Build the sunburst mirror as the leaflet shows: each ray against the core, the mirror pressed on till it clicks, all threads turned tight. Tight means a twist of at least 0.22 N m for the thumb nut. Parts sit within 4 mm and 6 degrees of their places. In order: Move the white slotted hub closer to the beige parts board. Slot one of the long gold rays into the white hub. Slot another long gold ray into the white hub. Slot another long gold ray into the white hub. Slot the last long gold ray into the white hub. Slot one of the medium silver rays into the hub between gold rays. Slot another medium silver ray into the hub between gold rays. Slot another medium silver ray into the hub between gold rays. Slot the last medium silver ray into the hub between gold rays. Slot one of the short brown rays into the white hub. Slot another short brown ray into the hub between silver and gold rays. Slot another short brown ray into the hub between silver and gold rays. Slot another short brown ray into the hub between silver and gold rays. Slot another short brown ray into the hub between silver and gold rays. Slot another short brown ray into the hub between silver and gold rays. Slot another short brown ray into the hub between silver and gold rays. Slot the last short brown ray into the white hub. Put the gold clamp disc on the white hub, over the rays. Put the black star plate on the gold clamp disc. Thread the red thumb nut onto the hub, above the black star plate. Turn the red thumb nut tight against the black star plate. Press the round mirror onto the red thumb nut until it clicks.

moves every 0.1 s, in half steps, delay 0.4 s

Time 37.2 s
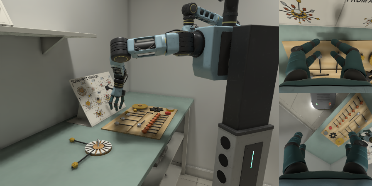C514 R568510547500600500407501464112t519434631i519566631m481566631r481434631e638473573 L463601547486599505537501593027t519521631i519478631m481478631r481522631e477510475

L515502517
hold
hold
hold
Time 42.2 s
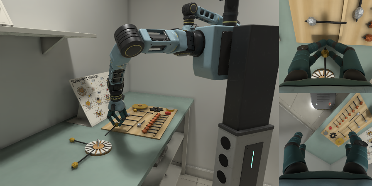C514 R568509547500600500407500464112t519434631i519566631m481566631r481434631e638473573 L470605493505599516594501465000t518510629i519495627m481483631r481516631e489501431

Lt500493497
Lt500497499i500505498m500517493r500483493
L502504498500500498500t500504501i500495502m500507497r500493497
L503512496502500498500t500506502i500492503m500504499r500496499
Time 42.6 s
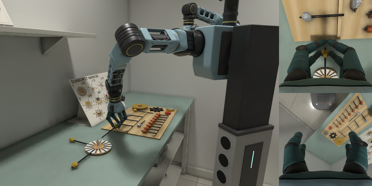C514 R568510547500600500407500464112t519434631i519566631m481566631r481434631e638473573 L470606490506599516591501459000t519509629i519495627m481483631r481516631e490500430

L504522499
L504532499t500499500i500500501m500509497r500491497
L504534501t500493497i500510496m500517494r500484493
L502532498502500500500t500491496i500513494m500520492r500480491
L502526498
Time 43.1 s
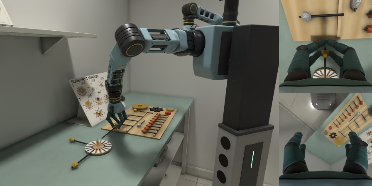C514 R568509547500600500407500464112t519434631i519566631m481566631r481434631e638473573 L470607490507598516591500459002t519512629i519493628m481482631r481516631e490500430

L501520496t500499500i500501499m500513495r500487495
L499514494t500506503i500492503m500504499r500496499
L500508492500500500500
Lt500504501i500495502m500505498r500495498
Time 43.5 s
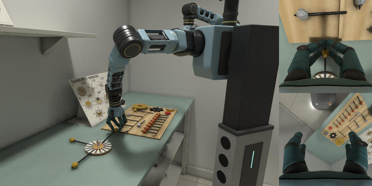C514 R568510547500600500407500464112t519434631i519566631m481566631r481434631e638473573 L470612490508598517591500459000t519508628i519496627m481483631r481515631e487502434

L501500496t500497499i500504499m500512496r500489496
L501500496t500498499i500503499m500510497r500491497
Lt500503501i500496501m500503499r500498499
Lt500509502i500487503m500497500r500504500
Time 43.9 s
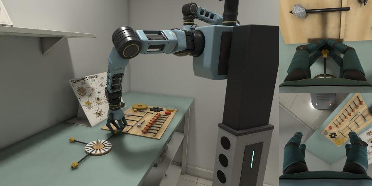C514 R568509547500600500407500464112t519434631i519566631m481566631r481434631e638473573 L470615490507598517591500459005t519513630i519491629m481482631r481516631e487502435

L502498498t500509501i500487502m500496500r500505500
Lm500496500r500505500
Lt500503500
Li500498500m500499500r500501500
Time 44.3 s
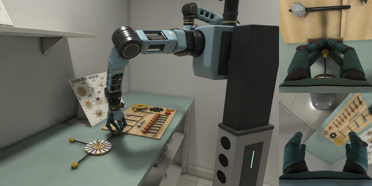C514 R568509547500600500407500464112t519434631i519566631m481566631r481434631e638473573 L470615489508598517591500459007t519514630i519490629m481482631r481517631e487502435

hold
hold
L502484498
L502470500
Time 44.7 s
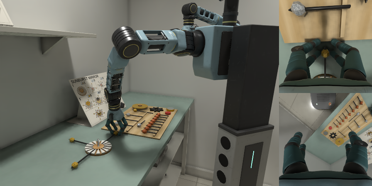C514 R568509547500600500407500464112t519434631i519566631m481566631r481434631e638473573 L470615489508598517591500459026t519521631i519479631m481478631r481522631e487502435

L505446507500494500500
L508432520502486498500
L515428552504470499500e514494480
L522438586506452499500e500504498
L531456626509430498500
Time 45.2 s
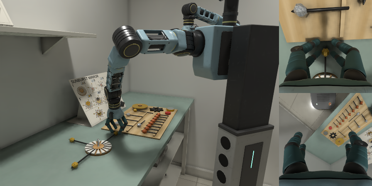C514 R568510547500600500407500464112t519434631i519566631m481566631r481434631e638473573 L470613489507598517591500459027t519522631i519479631m481478631r481522631e487502434

L538476656513412498500
L544488677514400501500
L547494684516396503500
L550496689517394505500
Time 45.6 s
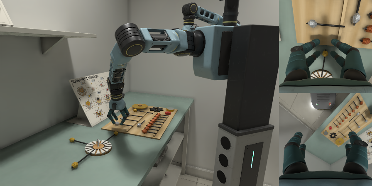C514 R569509547500600500407500464112t519434631i519566631m481566631r481434631e638473573 L472602498505598520597501475027t519522631i519479631m481478631r481522631e490500430

L549496691517394507500
L549496693517392509500e481538710
L547496690514394511500e507538721
L546496678512400512500e531536712
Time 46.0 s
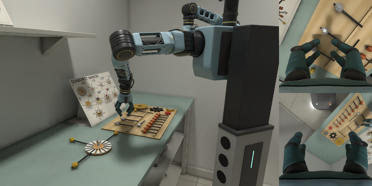C514 R568510547500600500407501464112t519434631i519566631m481566631r481434631e638473573 L477601525492597525596501527027t519522631i519479631m481478631r481522631e482505444

L543496659510412512500e553536693
L538498621508430510500
L529498583507452507500
L518500544503472505500
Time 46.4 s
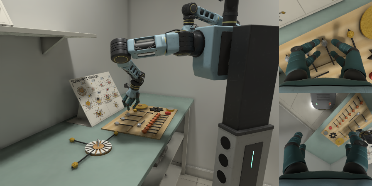C514 R568509547500600500407501464112t519434631i519566631m481566631r481434631e638473573 L483601554474594522566501575027t519522631i519479631m481478631r481522631e477511474

hold
hold
hold
L502498500
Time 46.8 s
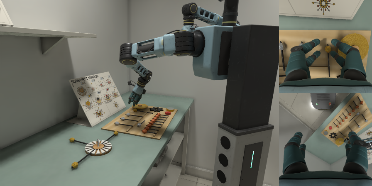C514 R569510547500600500407500464112t519434631i519566631m481566631r481434631e638473573 L488601573463592513534500594027t519522631i519479631m481478631r481522631e485515500

hold
L502500500
L498516500
L496532499500498500500
L496548497
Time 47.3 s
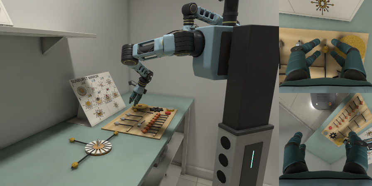C514 R568509547500600500407500464112t519434631i519566631m481566631r481434631e638473573 L489601575462592512531500595027t519522631i519479631m481478631r481522631e487516503

L498552498
L500546498
L500534498t500495500i500504500m500505500r500495500
L502520498
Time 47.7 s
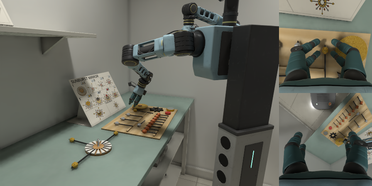C514 R568509547500600500407500464112t519434631i519566631m481566631r481434631e638473573 L488604575462592512530500595027t519522631i519479631m481478631r481522631e487517504

Lt500495500i500504500m500505500r500495500
Lt500495500i500504500m500505500r500495500
L502500498t500496500i500504500m500500499r500499500
Lt500497500i500504500m500500499r500500499
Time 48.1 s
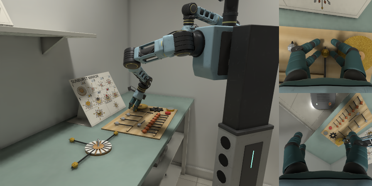C514 R568510547500600500407500464112t519434631i519566631m481566631r481434631e638473573 L488611575462592511530500595023t519519631i519480631m481480631r481520631e489521506

Lt500498499i500503499m500506498r500494498
Lt500495497i500509496m500514496r500487495
Lt500491495i500515493m500520492r500480492
L502496498t500491496i500514493m500521492r500480491
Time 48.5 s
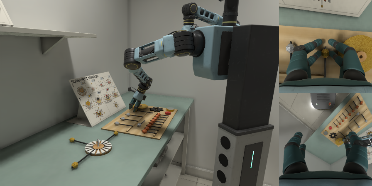C514 R568509547500600500407500464112t519434631i519566631m481566631r481434631e638473573 L488612575462592512530500595013t519514631i519485631m481482631r481517632e489522506

L502484498i500509496m500520492
L502470498t500501501i500498501m500511496r500489496
L502450490500494500500t500506503i500492503m500505499r500495499
L503440476500486500500
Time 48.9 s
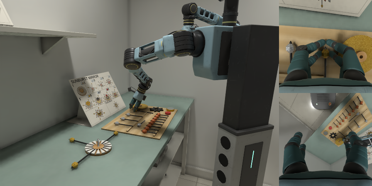C514 R568510547500600500407500464112t519434631i519566631m481566631r481434631e638473573 L488612575462592512530500595000t519507628i519495627m481484631r481516631e489522506

L504442446500468500500t500502501i500498501m500508498r500491498
L504454415500448500500t500494498i500508497m500516494r500484494
L505472377500424498500t500491496i500513494m500521491r500479491
L504486348498406498500
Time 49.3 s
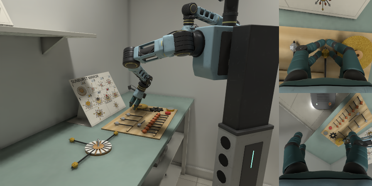C514 R568510547500600500407500464112t519434631i519566631m481566631r481434631e638473573 L488608574462592511529500596003t519510629i519491628m481483631r481517631e488520505

L506494328498394498500t500498498i500504498m500516493r500484493e470492421
L504498318498388498500t500505502i500493503m500506498r500494498e472490409
L504498316498386498500t500506502i500492503m500505498r500495498e475486397
L505498314498384498500t500504501e479482384
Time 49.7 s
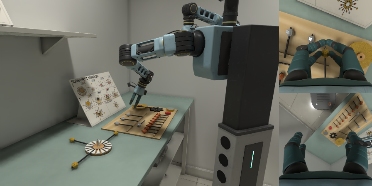C514 R568510547500600500407500464112t519434631i519566631m481566631r481434631e638473573 L488601558461592499494499600000t519507628i519495627m481484631r481516631e483517495

L505498314498384498500t500497499i500503499m500512496r500488496e487476375
L503498311498384498500t500491497i500512495m500519492r500480492
L503500311498384498500t500491496i500513494m500521491r500479491
L504500309500384498500m500520491r500480491
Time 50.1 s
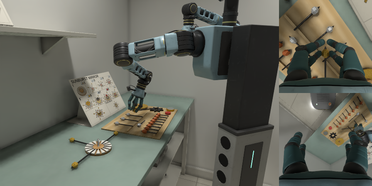C514 R568510547500600500407500464112t519434631i519566631m481566631r481434631e638473573 L489600533468593480445499584006t519512630i519490629m481483631r481517631e479515483

L505500312500384498500t500502501i500499501m500511496r500489496
L505498312500384498500t500506503i500492503m500505499r500495499e553430347
L504498309500384498500t500506502r500495498e572428355
L504498309500384500500t500502500i500497500m500509497r500492497e587430364
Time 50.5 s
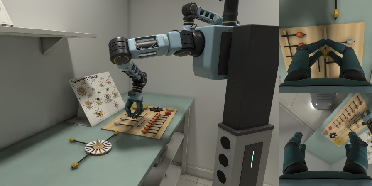C514 R568510547500600500407500464112t519434631i519566631m481566631r481434631e638473573 L489600503486593466407499536000t519507628i519495627m481483631r481516631e478511462

L506498310500386500500t500494497i500508496m500516493r500484493e598430378
L505498314502388500500t500490496i500514494m500521491r500480491e603436395
L505502326502396502500t500493497e597450417
L503508344502406502500i500507497e583468436
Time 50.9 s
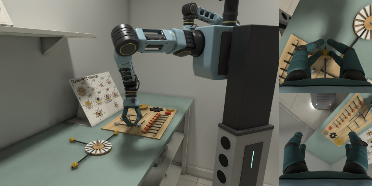C514 R568510547500600500407500464112t519434631i519566631m481566631r481434631e638473573 L490601474509594466403500475007t519512630i519489629m481482632r481517631e485500438

L505510379500428502500t500502501i500498501m500511496r500489496e561484457
L504510413500448502500t500506503i500492503m500505499r500495499
L503508450t500506502
L503504476t500502500i500497501m500509497r500492497
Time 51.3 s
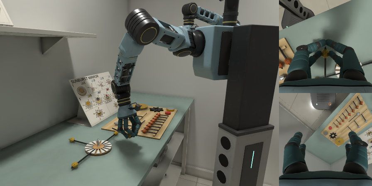C514 R568509547500600500407500464112t519434631i519566631m481566631r481434631e638473573 L491601446526594477434500425000t519507628i519495627m481484631r481516631e500490420

Lt500494498i500507497m500516494r500484494
Lt500490496i500513494m500521491r500479491
L502498498500500500500
Lt500496498r500480491
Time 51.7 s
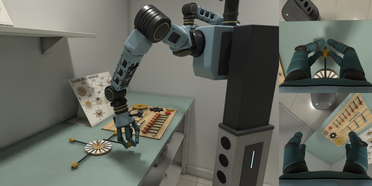C514 R568509547500600500407500464112t519434631i519566631m481566631r481434631e638473573 L491603432531594486458500409007t519512630i519489629m481483631r481517631e509488414

Lt500502501i500498501m500511496r500489496
Lt500506502i500492503m500505498r500495498
L502502500
L506516503499498496500t500502501i500497501m500509497r500492497
L509534506497496493500t500494498i500508497m500516494r500484494
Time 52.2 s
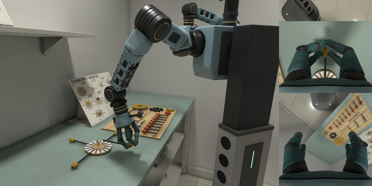C514 R568509547500600500407500464112t519434631i519566631m481566631r481434631e638473573 L491603432531594486459500409000t519507628i519495627m481483631r481516631e509488414

L509544506t500491496i500514494m500521491r500480491
L509546504497498495500r500480491
L506538501t500496498i500507496
L502532500t500502501i500498501m500511496r500489496
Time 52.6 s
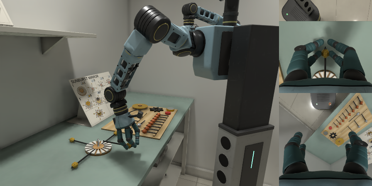C514 R569509547500600500407500464112t519434631i519566631m481566631r481434631e638473573 L491604432532594486459500409007t519512630i519489629m481483631r481516631e509488414

L500524500t500506503i500492503m500505499r500495499
L498518502t500506502m500505498e493518503
L498512502t500502500i500497501m500509497r500492497e498514500
L498506502t500495498i500507497m500516494r500484494e495510503
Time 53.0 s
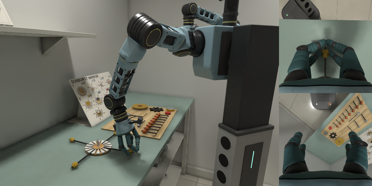C514 R568509547500600500407500464112t519434631i519566631m481566631r481434631e638473573 L492611433535592485460500408000t519507628i519495627m481483631r481516631e503493417

L496504501t500490496i500513494m500521491r500479491e498504502
Lt500492497e498502502
Lt500499499i500502498m500514494r500486494
Lt500508502i500492502m500503498r500497498
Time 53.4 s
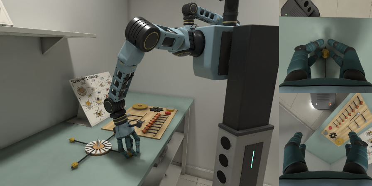C514 R568509547500600500407500464112t519434631i519566631m481566631r481434631e638473573 L492614433535592485460500408007t519512629i519489629m481483631r481517631e501495419

Lt500514503i500484504m500496500r500505500
Lm500495500r500506500
Lm500495501
hold
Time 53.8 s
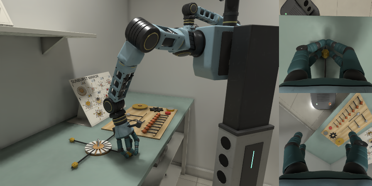C514 R569509547500600500407500464112t519434631i519566631m481566631r481434631e638473573 L491614433535593485460500408000t519508628i519494627m481483631r481516631e501496419

hold
hold
Lm500498500
hold
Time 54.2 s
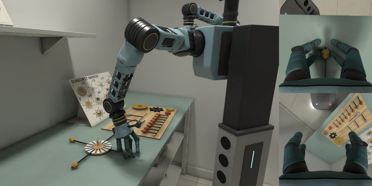C514 R568509547500600500407500464112t519434631i519566631m481566631r481434631e638473573 L491614433535593485460500408026t519521631i519479631m481479631r481522631e501496419

Lm500498500r500499500
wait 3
L502484500
L502470500
L502448509500506502500m500501500
L506434522502514502500
L508432552502532502500e515464495
L512440586503554505500
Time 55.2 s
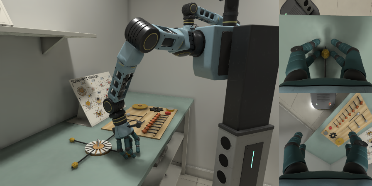C514 R568510547500600500407500464112t519434631i519566631m481566631r481434631e638473573 L491614433535593485460500408026t519521631i519479631m481477631r481521631e501496419

L515460627503578505500
L519480658505598505500e430524558
L521492679507610505500e412546579
L522496685509614506500e408562597
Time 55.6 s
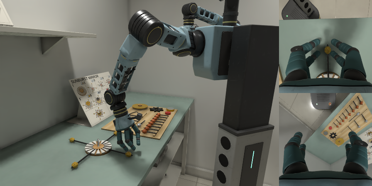C514 R569509547500600500407501464112t519434631i519566631m481566631r481434631e638473573 L492604438532593482451500413026t519521631i519479631m481478631r481521631e504489417

L523496688511616504500e412568611
L524498686512616502500
L524498674512608502500
L522500655510596500500
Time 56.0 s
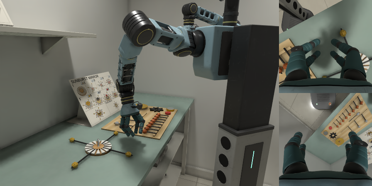C514 R568509547500600500407501464112t519434631i519566631m481566631r481434631e638473573 L493601458520594472419500442026t519521631i519479631m481478631r481521631e496492424

L516502619508574500500
L513504582506552499500
L508504544
L505502519504514501500
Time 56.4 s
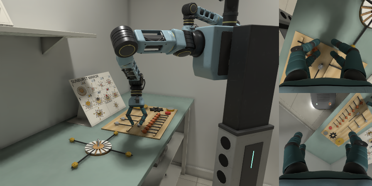C514 R568509547500600500407500464112t519434631i519566631m481566631r481434631e638473573 L496601487500596471400500501026t519521631i519479631m481478631r481521631e483503443

L503500507
hold
hold
hold
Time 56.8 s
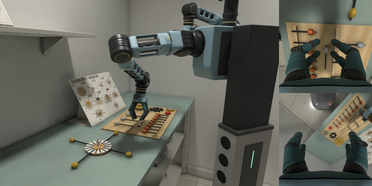C514 R568510547500600500407500464112t519434631i519566631m481566631r481434631e638473573 L497601503492597476406500534026t519521631i519479631m481478631r481521631e479508455

L500516498
L498532498498500500500
L498548498
L500552500
L502546498
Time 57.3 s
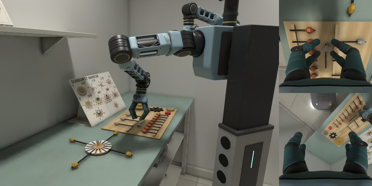C514 R568510547500600500407500464112t519434631i519566631m481566631r481434631e638473573 L497602504491597477407500537026t519521631i519479631m481478631r481521631e479509456

L504534501t500496500i500504500m500505500r500496500
L502520498
L502510498t500496500m500505500r500496500
L502504498t500496500i500504500m500505500r500496500
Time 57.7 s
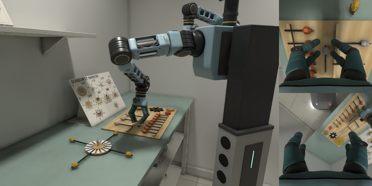C514 R568509547500600500407500464112t519434631i519566631m481566631r481434631e638473573 L497608504491597476407500536026t519521631i519479631m481478631r481521631e478511459

Lt500496500i500504500m500499500r500501500
Lt500496500m500499500r500501500
Lt500499500i500501500m500504499r500496499
Lt500497499i500506498m500511497r500489497
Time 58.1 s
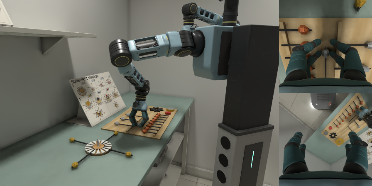C514 R568509547500600500407500464112t519434631i519566631m481566631r481434631e638473573 L497612504491597476407500537019t519517631i519482631m481482631r481518631e478513461

Lt500492496i500514494m500519493r500482493
Lt500489495i500517492m500521491r500479491
L502496498t500492496i500512494m500521491
L502486498t500498499i500504498m500517493r500484494
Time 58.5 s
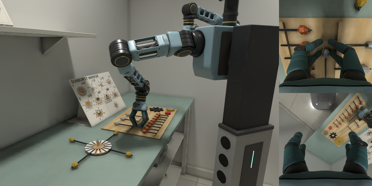C514 R568510547500600500407500464112t519434631i519566631m481566631r481434631e638473573 L497613504491597476407500537011t519513631i519486631m481482631r481519631e478513461

L500470498t500504502i500494502m500507498r500494498
L495450493500498502500t500506502i500493503m500506498r500495499
L487438483500494500500t500504502
L469440460502488500500t500498499i500503499m500513495r500487496
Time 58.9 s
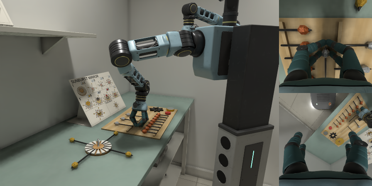C514 R568509547500600500407500464112t519434631i519566631m481566631r481434631e638473573 L497613504491597476407500537000t519507628i519495627m481484631r481517631e478513461

L448452433502482500500t500491497i500512495m500519492r500480492
L427468401502474498500t500491496i500513494m500521491r500479491
L414484376502468498500e546442385
L410492355504462499500t500501500i500499500m500511496r500488496e560444387
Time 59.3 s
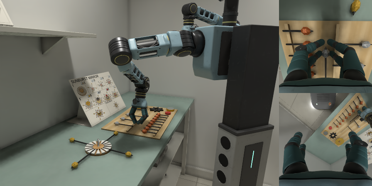C514 R568510547500600500407500464112t519434631i519566631m481566631r481434631e638473573 L496607503491597476407500536006t519512630i519490629m481484631r481518631e478510457

L413496345504460501500t500505502i500493502m500505498r500495498e567448395
L421498336504460501500t500505502e571452406
L430498332504460501500t500501501i500498501m500509497r500491497
L443498328504460501500t500495498i500508497m500516494r500484494
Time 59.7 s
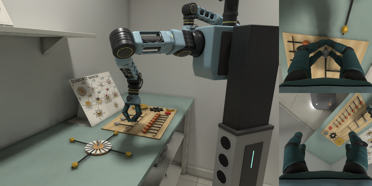C514 R568509547500600500407500464112t519434631i519566631m481566631r481434631e638473573 L486601491494597477403500524000t519507628i519495627m481485631r481517631e483502442

L452500324504460503500t500491496i500513494m500521491r500479491
L463506320504460503500e560476450
L473512320504460503500t500498499i500504498m500516493r500483493e553488459
L485518332504464503500t500505502i500494503m500506498r500493498e546502464
